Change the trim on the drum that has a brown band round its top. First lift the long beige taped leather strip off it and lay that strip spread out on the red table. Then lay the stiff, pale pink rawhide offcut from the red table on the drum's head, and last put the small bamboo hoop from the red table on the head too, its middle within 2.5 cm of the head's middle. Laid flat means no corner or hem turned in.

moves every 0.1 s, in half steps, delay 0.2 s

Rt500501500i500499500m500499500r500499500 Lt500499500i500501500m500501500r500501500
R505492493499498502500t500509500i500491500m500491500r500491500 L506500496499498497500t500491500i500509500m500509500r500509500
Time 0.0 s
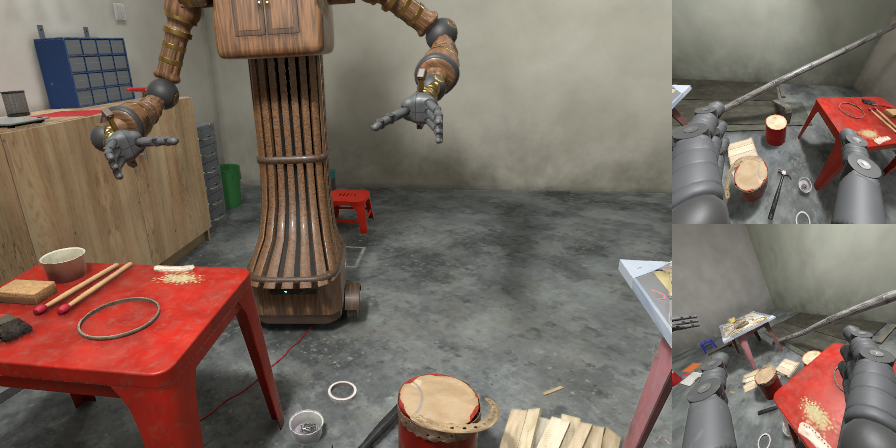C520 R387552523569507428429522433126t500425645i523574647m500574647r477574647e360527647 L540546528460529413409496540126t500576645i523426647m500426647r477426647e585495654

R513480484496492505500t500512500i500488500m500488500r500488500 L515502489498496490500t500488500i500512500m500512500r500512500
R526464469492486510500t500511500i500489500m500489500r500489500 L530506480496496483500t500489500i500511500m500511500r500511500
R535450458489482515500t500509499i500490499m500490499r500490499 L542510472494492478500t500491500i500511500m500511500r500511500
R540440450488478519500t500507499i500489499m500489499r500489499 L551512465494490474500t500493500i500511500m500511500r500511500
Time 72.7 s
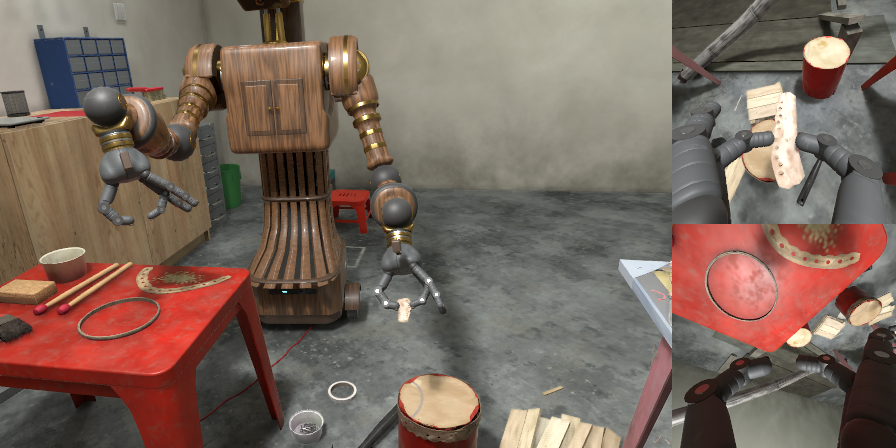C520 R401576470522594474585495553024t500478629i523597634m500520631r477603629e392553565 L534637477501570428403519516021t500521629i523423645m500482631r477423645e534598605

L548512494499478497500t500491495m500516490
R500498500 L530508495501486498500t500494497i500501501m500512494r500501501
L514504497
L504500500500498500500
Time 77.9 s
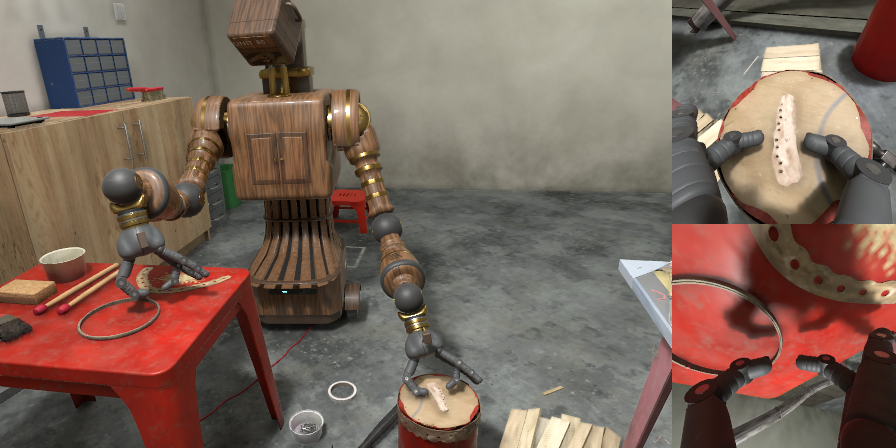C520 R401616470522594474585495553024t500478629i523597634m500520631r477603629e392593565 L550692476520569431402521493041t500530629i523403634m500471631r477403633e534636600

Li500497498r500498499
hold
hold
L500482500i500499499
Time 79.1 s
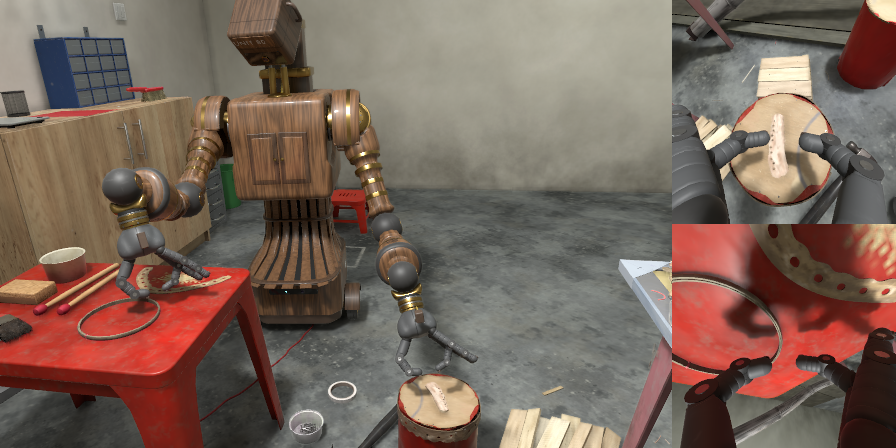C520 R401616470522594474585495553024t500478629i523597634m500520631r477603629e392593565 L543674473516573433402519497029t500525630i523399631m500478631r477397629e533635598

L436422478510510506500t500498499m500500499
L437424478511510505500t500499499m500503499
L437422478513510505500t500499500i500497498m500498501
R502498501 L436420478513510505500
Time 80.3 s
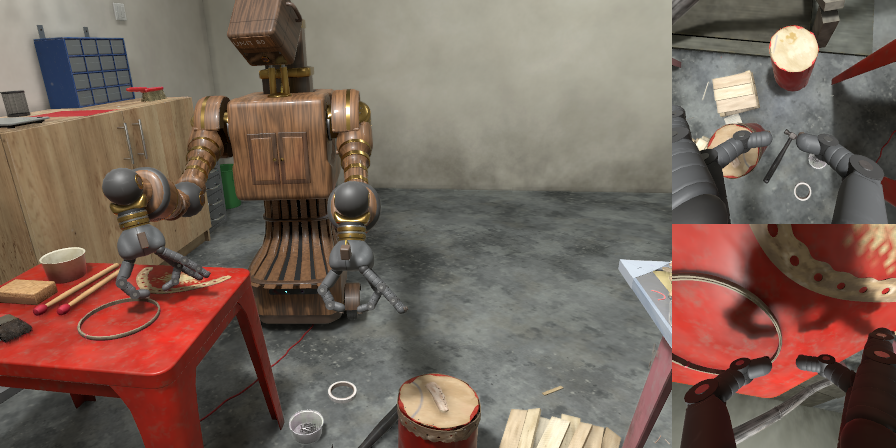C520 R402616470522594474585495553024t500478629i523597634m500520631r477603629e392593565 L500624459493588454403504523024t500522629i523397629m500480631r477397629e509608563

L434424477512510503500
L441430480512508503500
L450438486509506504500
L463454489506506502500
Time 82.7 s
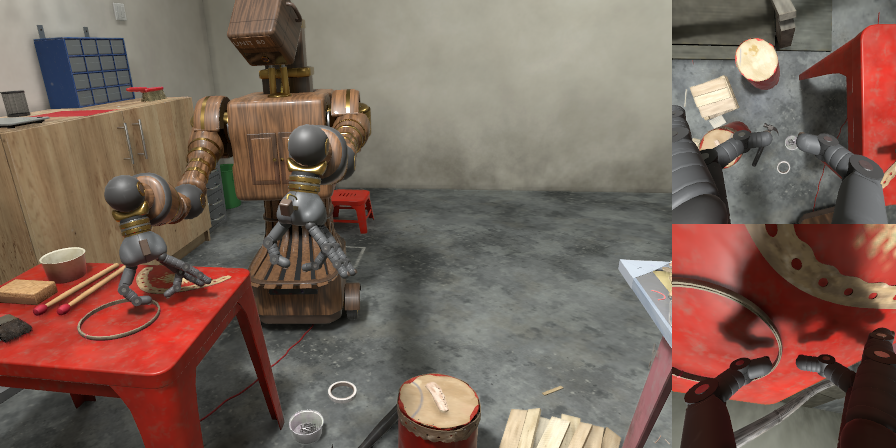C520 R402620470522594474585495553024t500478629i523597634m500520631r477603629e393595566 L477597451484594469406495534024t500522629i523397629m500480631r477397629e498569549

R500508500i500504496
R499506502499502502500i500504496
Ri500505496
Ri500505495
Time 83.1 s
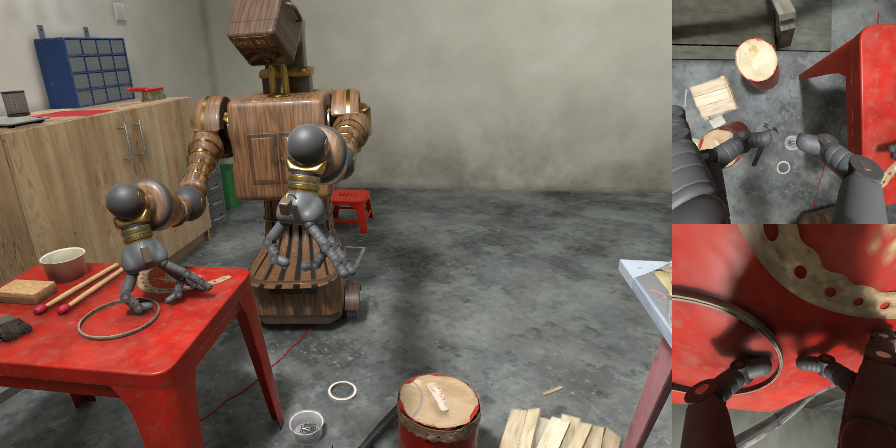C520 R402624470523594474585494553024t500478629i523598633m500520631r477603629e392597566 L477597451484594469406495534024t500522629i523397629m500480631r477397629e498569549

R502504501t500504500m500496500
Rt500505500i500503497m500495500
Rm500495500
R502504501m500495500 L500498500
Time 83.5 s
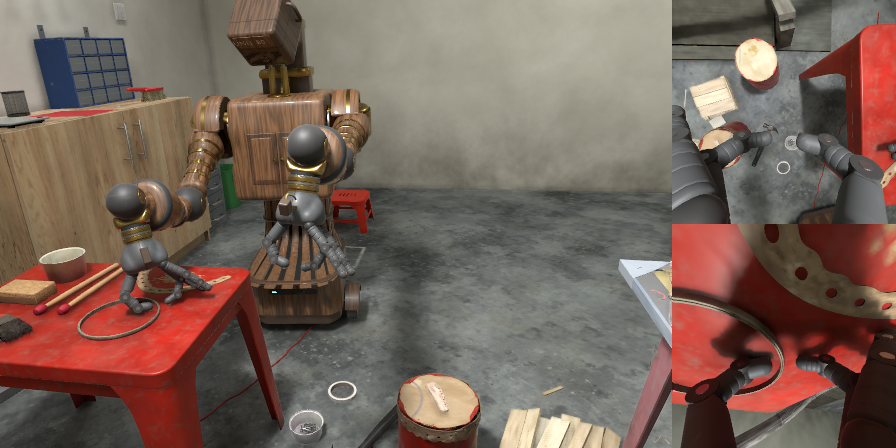C520 R401624470522594474585495552023t500479629i523600631m500520631r477603629e392597567 L476597451484594469406495534024t500522629i523397629m500480631r477397629e498569549

R502504501t500503500m500495500
R500504500t500503500m500495500 L498500499
Rt500503500m500495500
Rt500504500m500495500
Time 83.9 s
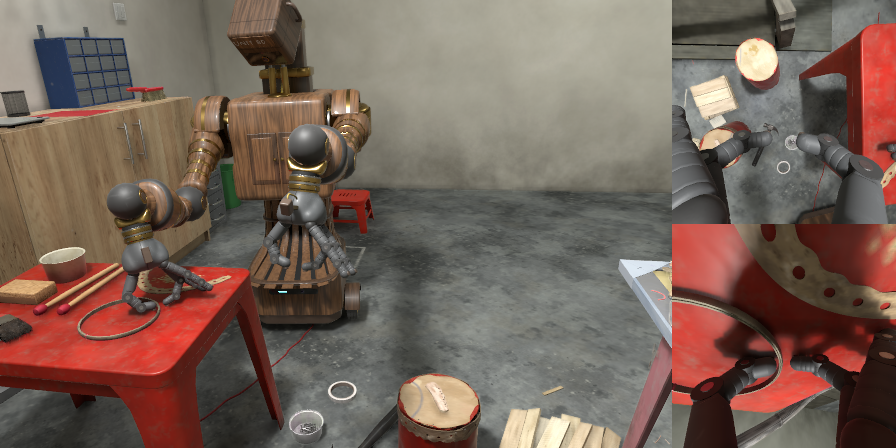C520 R402624470522594474585495552013t500483629i523600632m500513631r477603629e393597567 L477597451484594469406495534024t500522629i523397629m500480631r477397629e498568549

Rt500504500m500495500 L500500500
Rt500504500i500502498m500495500
Rt500499500m500499499
Rt500504497i500500499m500491494r500497503 L502500501
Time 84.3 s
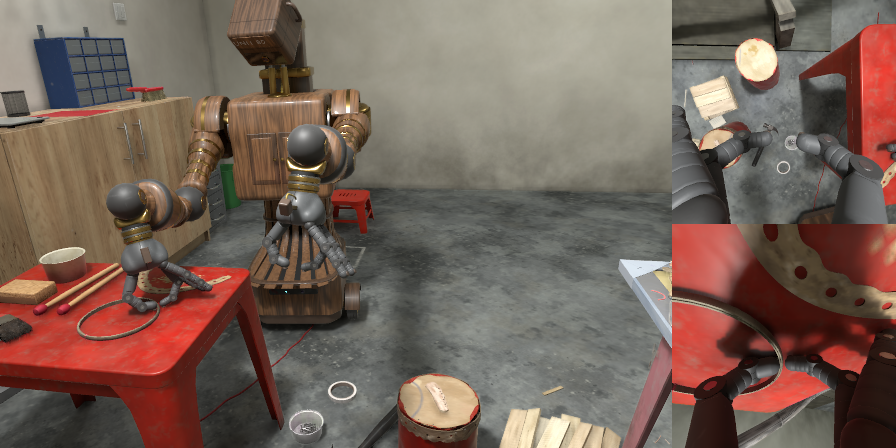C520 R402624470522594473585495552004t500487629i523601631m500508631r477603629e393597567 L476597451484594469406495534024t500522629i523397629m500480631r477397629e498569549

Rt500509493i500498502m500483487r500495504
Rt500513491i500494505m500479483r500494505
Ri500492506m500480485r500494505
Rt500514491i500492507m500479485r500494505
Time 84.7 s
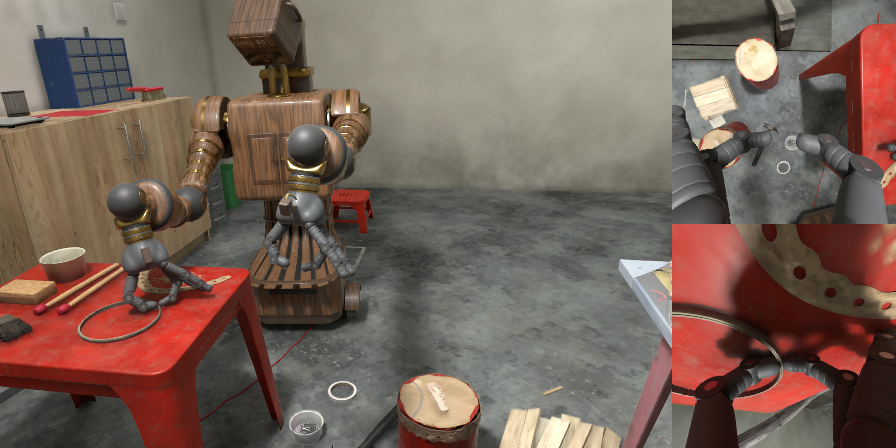C520 R402624470522594474585495552000t500488628i523600631m500506630r477601631e393597567 L477597451484594469406495534024t500522629i523397629m500480631r477397629e498569549

Ri500493506r500493505
Ri500494505r500493505
Ri500491507r500493504
Rr500493504
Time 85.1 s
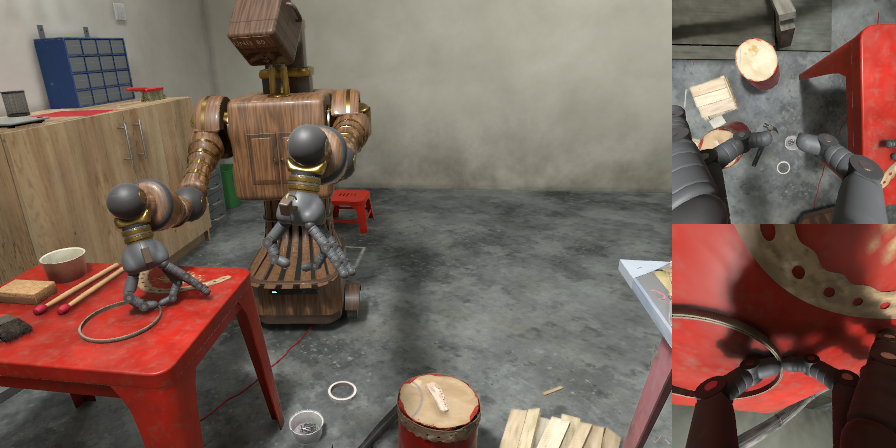C520 R402624470523594474585494552000t500488628i523599632m500506630r477593637e393597567 L477597451484594469406495534024t500522629i523397629m500480631r477397629e498569549

R500502500r500493504
R500494500i500491507r500493504 L503500499500500500500
R501482498
R499468497
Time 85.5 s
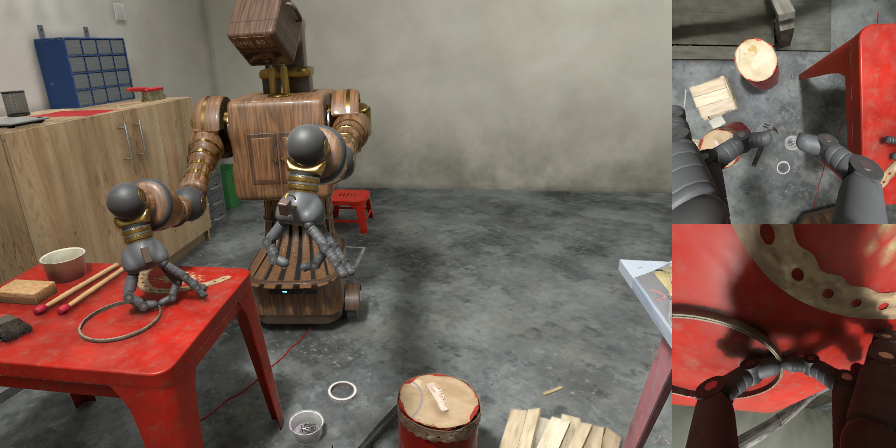C520 R402624470523594474585494552000t500488629i523598633m500505630r477585641e393597567 L476597451484594469406495534024t500522629i523397629m500480631r477397629e498569549

R500458500 L499498502
R499458502
R499466502
R497480501
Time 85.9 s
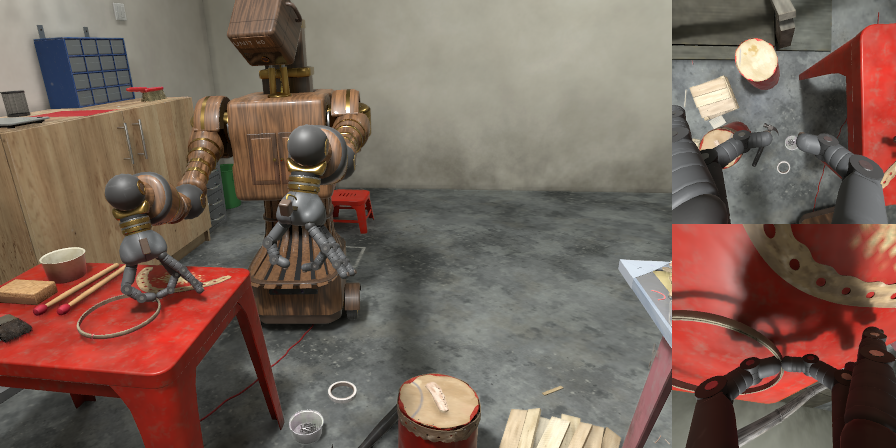C520 R402618470522594473585495552000t500488629i523590639m500505630r477581644e393594565 L477597451484594469406495534024t500522629i523397629m500480631r477397629e498569549

hold
R500498500
hold
R502498501500498500500
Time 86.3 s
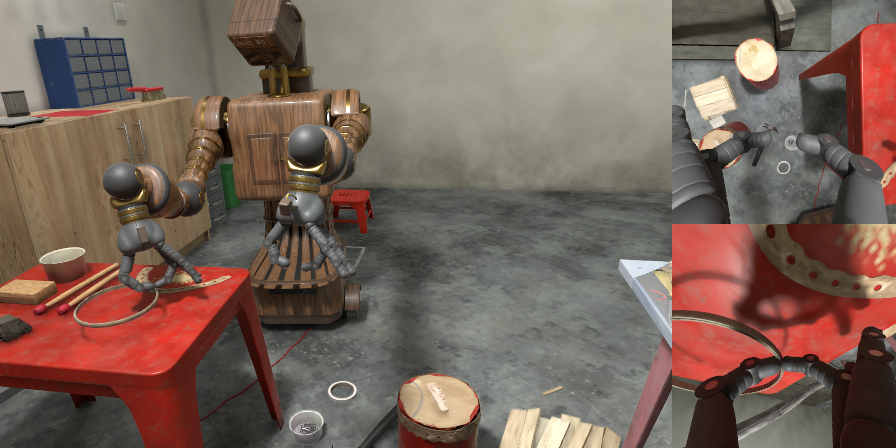C520 R402613470522594473585495552000t500488629i523590639m500505630r477580644e393592565 L477597451484594470406495534024t500522629i523397629m500480631r477397629e498569549

R512498503500492500500
R524498505500486500500
R538496512500480500500
R552492515500472500500
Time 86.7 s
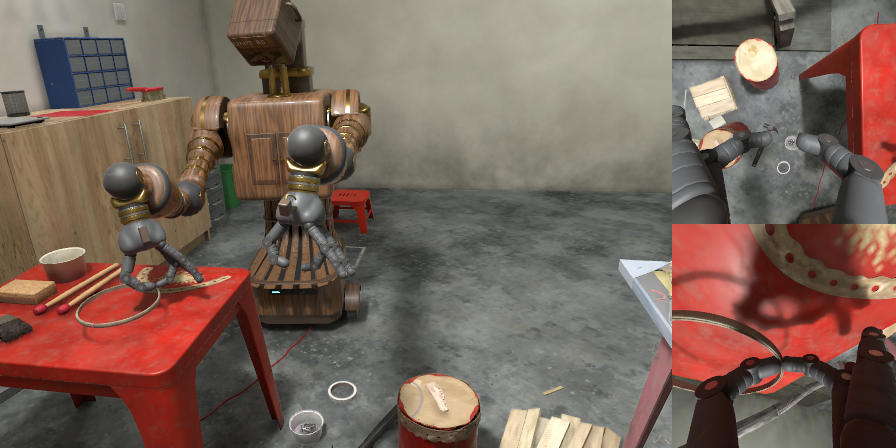C520 R403613470523594474583495556000t500488629i523590639m500505630r477580644e393592564 L476597451484594470406495534024t500522629i523397629m500480631r477397629e498569549

R558494516500468500500
R561496514500466500500
R562494517500464500500
R565492516500464500500
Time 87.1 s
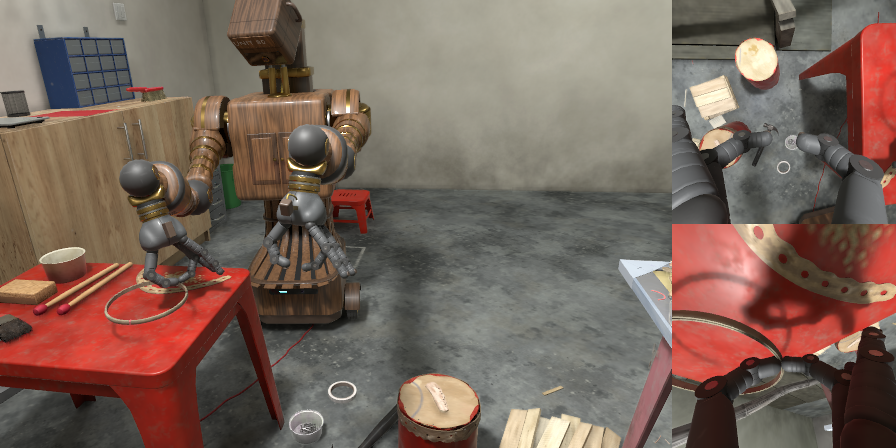C520 R415612474528594480569495572000t500488629i523590639m500505630r477580644e398592564 L477597451484594470406495534024t500522629i523397629m500480631r477397629e498569549

R565492516500464500500
R567492517500464500500
R567494517501464498500t500515490i500499501m500480486r500498500 L498502504500504500500
R567494517501464498500 L497504507500508500500
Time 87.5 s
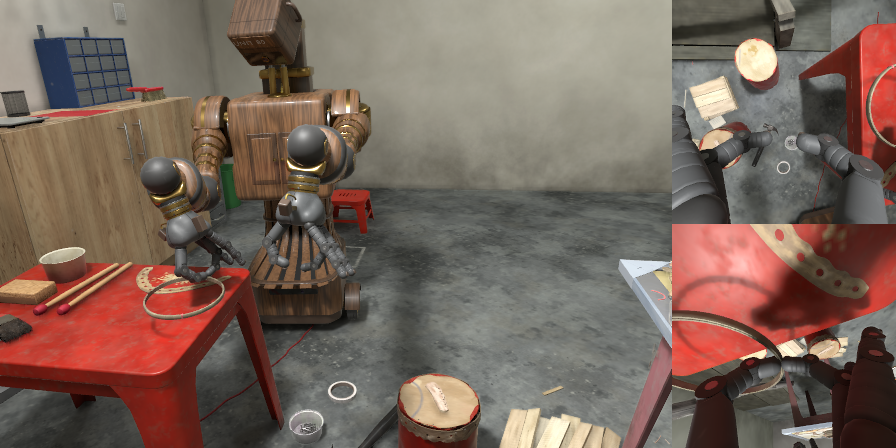C520 R429611477532594488547495588000t500488629i523590639m500505630r477580644e405589564 L476597451484594470406495534024t500522629i523397629m500480631r477397629e498568549

R567494517498464499500 L496506509500512500500
R565494516498464499500 L494508508500512500500
R559492514500468500500 L494508508500510500500
R551494512500472500500 L494506508500510500500
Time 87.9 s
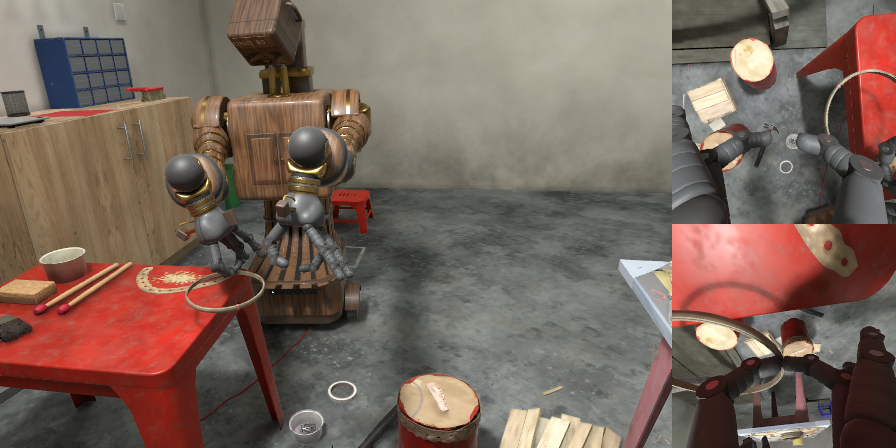C520 R444610481535594497521495598000t500488629i523589640m500505631r477578644e412584563 L476598452482594471409495540024t500522629i523397629m500480631r477397629e498571549

R537494511500478500500 L494504508500512500500
R526496506500486500500 L495506507499510502500
R514498504500494500500 L498504504
R506498500
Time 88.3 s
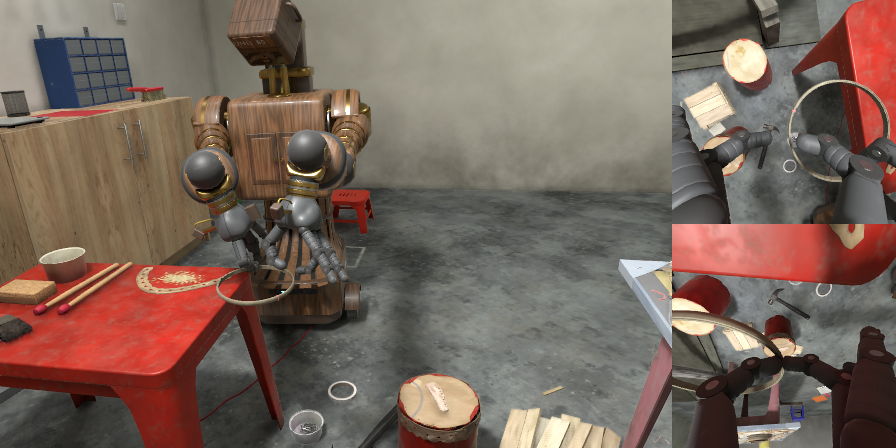C520 R453609484534594504502495600000t500489629i523589640m500505631r477578644e417577562 L474600454480594472412495548024t500522629i523397629m500480631r477397629e498573550

L502498501
hold
hold
hold
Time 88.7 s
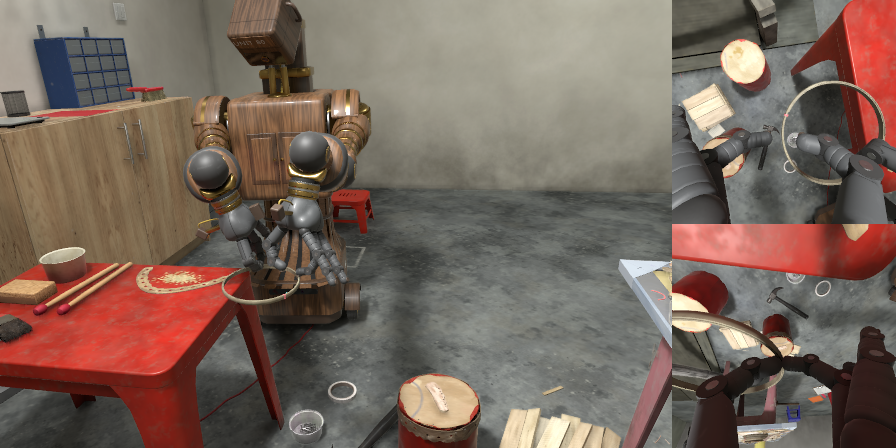C520 R455609484534594505500495600000t500489629i523589640m500505631r477578644e417575562 L474600454479594472413495549024t500522629i523397629m500480631r477397629e498575550

L496498500
R495498502 L495498502
L495496502
hold
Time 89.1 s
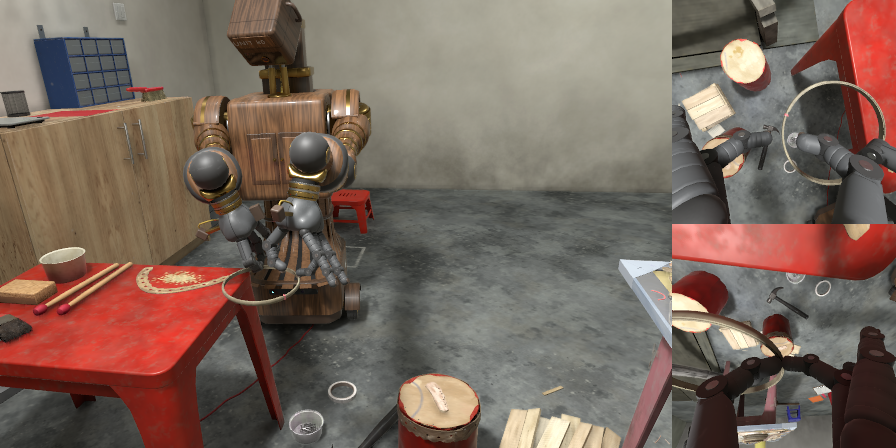C520 R455609484534594505500495600000t500489629i523589640m500505631r477578644e418576562 L474601454479594472413495549024t500522629i523397629m500480631r477397629e498575550

R498500499
hold
Rt500514488r500499501 L498504499
L500520500
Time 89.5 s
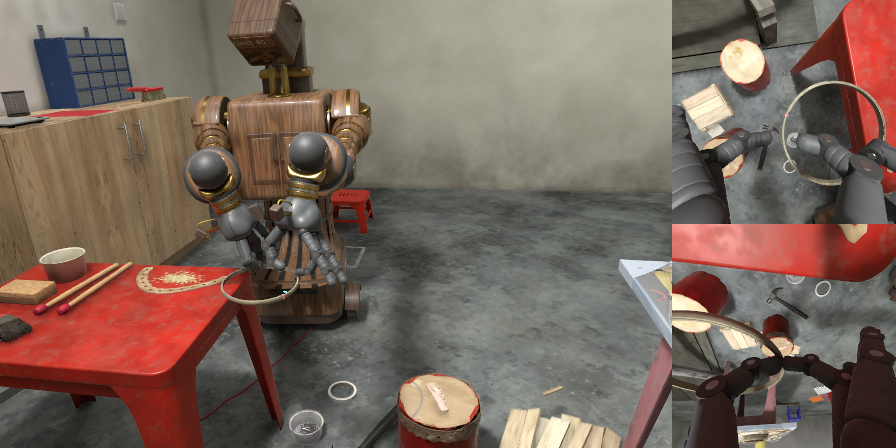C520 R454609484534594505501495600000t500489629i523589640m500505631r477578644e417576562 L473600454479594472413495549024t500522629i523397629m500480631r477397629e498574550

R500500500 L502532501503500499500
L502534501
L502532501
R502498501 L502532501
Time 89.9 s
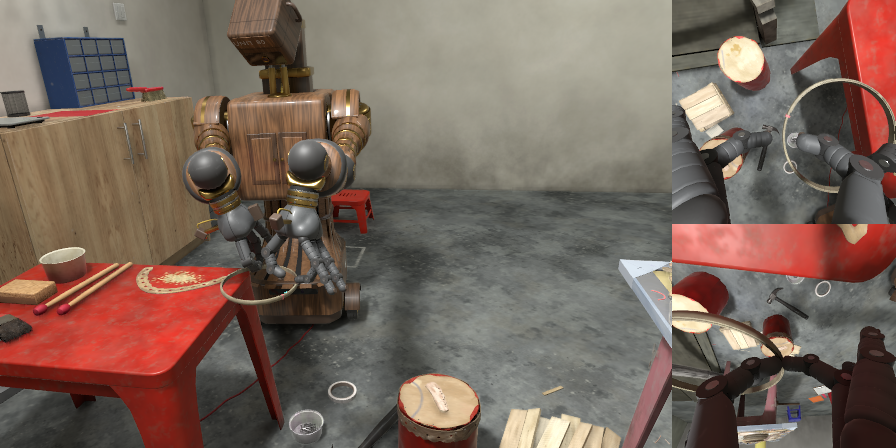C520 R454609484534594505501495600000t500489629i523589640m500505631r477578645e417576562 L473605454479594473413495549024t500522629i523397629m500480631r477397629e498576550

L502524501
L500512500
hold
L499496502
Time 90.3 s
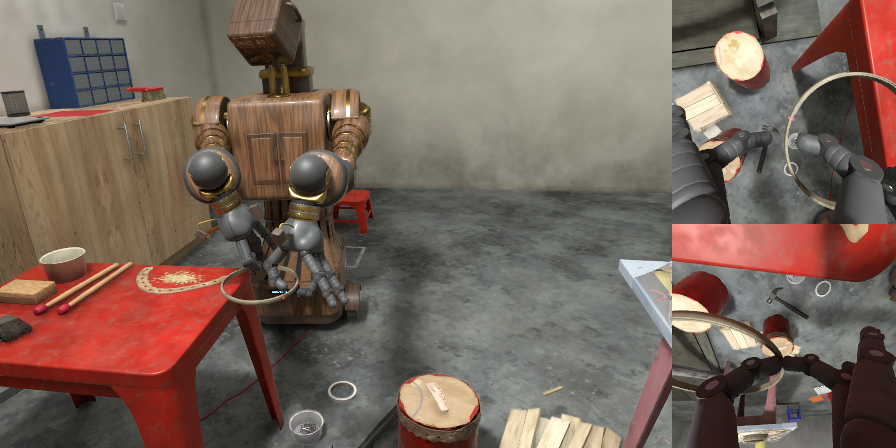C520 R454609483534594505501495600000t500489629i523589640m500505631r477577645e417576562 L473611454479594473413495549024t500522629i523397629m500480631r477397629e498579551

R500498500 Lt500495500m500505500
R502500501
Lt500495500m500505500
R502498501 Lt500496500m500505500
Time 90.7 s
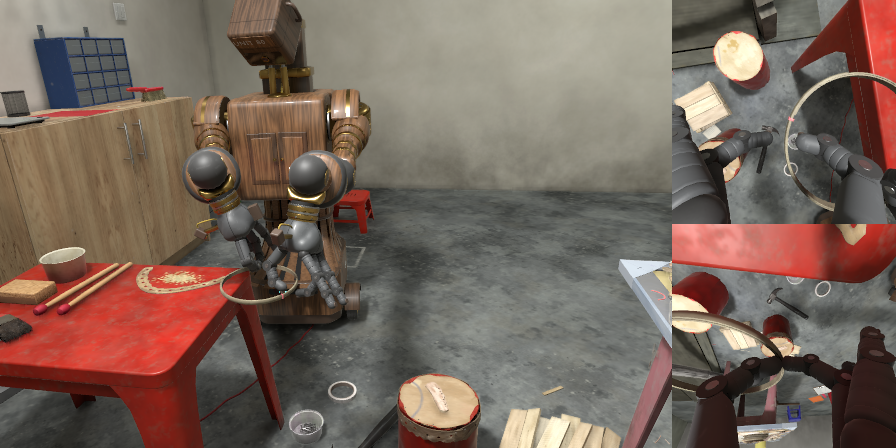C520 R454609484534594505501495600000t500489629i523589640m500505631r477577645e417576562 L473611454479594473413495549021t500520629i523397629m500482631r477397629e498579551

Lm500505500
Lt500497500m500505500
Lt500497500m500505500
Lt500496500m500505500
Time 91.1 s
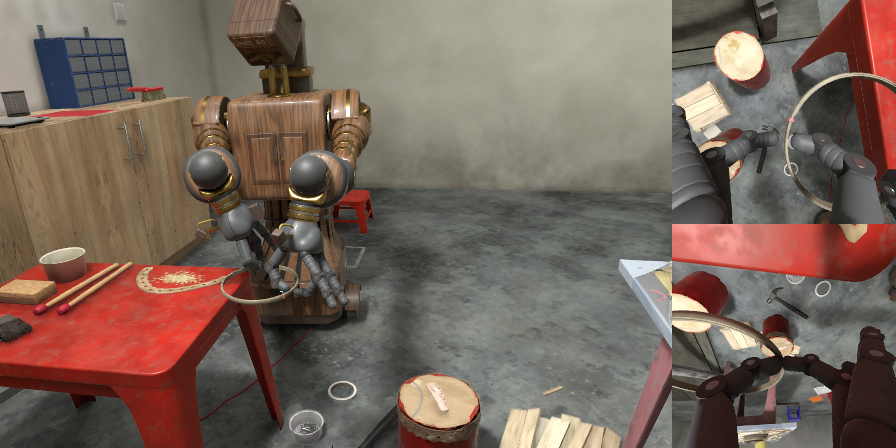C520 R454609484534594505500495600000t500489629i523589640m500505631r477577645e417576562 L473611454479594473413495549011t500516629i523397629m500488631r477397629e498579551

R497500501 Lt500496500m500505500
Lt500495500m500505500
R497498501 Lt500496497i500502502m500507495r500501501
Lt500491493i500506505m500515489r500504503
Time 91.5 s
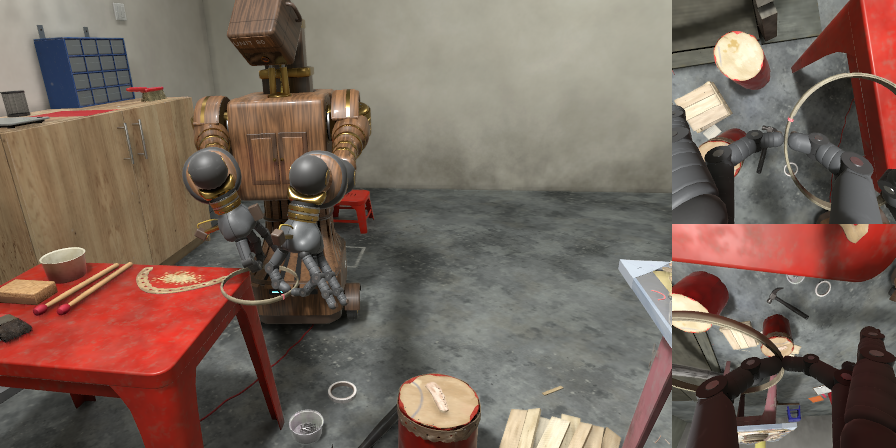C520 R454609484534594505500495600000t500488629i523589640m500505631r477577645e417576562 L473612454479594473413495549003t500513630i523397629m500493631r477397629e498579551

R500500500m500481487 L500500500t500487489m500521482r500507506
R498500499500500500500 L496500498i500506505m500520484
Lt500486491i500506505m500522484r500506505
Li500506505r500506505
